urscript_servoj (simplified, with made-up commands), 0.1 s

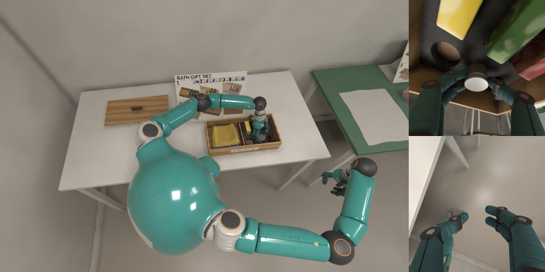R joints 80 74 -61 76 -87 94 -70, 529 -411 176, 1 1 -100, 0 -100 -1, 30, tips 0 -24 145, 12 23 147, -12 23 147. L joints 84 27 -65 57 -84 74 37, 565 -11 59, -6 -38 -92, 100 -9 -3, 32, tips 0 25 145, 12 -24 147, -12 -24 146. Torso joints 476. Base. Camera -65 -248 1101, 32 39 -86, 75 -66 -2
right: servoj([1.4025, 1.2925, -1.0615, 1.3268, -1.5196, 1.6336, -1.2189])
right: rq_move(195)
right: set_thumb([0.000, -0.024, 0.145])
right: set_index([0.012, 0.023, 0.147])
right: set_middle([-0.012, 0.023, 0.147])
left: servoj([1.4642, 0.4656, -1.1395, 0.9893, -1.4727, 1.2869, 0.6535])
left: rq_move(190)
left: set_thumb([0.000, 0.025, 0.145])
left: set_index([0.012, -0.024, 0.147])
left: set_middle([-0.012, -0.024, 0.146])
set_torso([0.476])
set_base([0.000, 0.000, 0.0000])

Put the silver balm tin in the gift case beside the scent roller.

right: rq_move(194)
right: set_index([0.012, 0.023, 0.146])
left: servoj([1.4567, 0.4601, -1.1427, 0.9816, -1.4760, 1.2789, 0.6472])
left: rq_move(219)
left: set_thumb([0.000, 0.010, 0.140])
left: set_index([0.012, -0.012, 0.143])
left: set_middle([-0.012, -0.011, 0.142])
